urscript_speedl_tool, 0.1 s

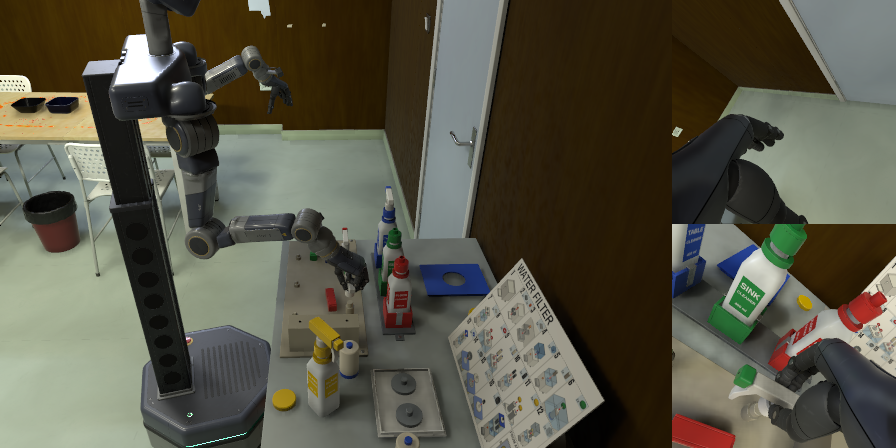R 41 888 1096, 0 100 0, 100 0 3, 10, tips 15 34 124, 24 57 125, 6 61 126, -10 40 59, -21 40 54. L -218 673 1932, 0 100 0, -59 0 -81, 96, tips 15 12 123, 21 -106 124, 4 -106 125, -13 -107 122, -28 -104 102. Base. Camera 986, 0 53 85, 100 0 0

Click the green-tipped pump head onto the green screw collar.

speedl(in_tool([0.019, 0.027, -0.234, 0.00, 0.00, 0.00]), a=5) # right
rq_move(255) # right
set_thumb([0.000, 0.000, 0.000]) # right
set_index([0.000, 0.000, 0.000]) # right
set_middle([0.000, 0.000, 0.000]) # right
set_ring([0.000, 0.000, 0.000]) # right
set_little([-0.005, 0.011, -0.013]) # right
speedl(in_tool([0.000, 0.000, 0.000, 0.00, 0.00, 0.00]), a=5) # left
rq_move(0) # left
set_thumb([0.000, 0.000, 0.000]) # left
set_index([0.000, 0.000, 0.000]) # left
set_middle([0.000, 0.000, 0.000]) # left
set_ring([0.000, 0.000, 0.000]) # left
set_little([0.000, 0.000, 0.000]) # left
set_base([0.000, 0.000, 0.00])
